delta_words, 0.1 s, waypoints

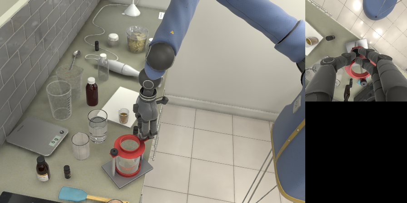R 44 934 880, -1 100 0, 39 1 -92, 0, tips 0 -12 176, 15 15 179, -15 7 177. Base. Camera 2022, 6 66 75, 100 -8 0

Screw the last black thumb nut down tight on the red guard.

R right 2 down 4 away 1 cw 36 close 1t500507497i500492497m500498499 B500501500
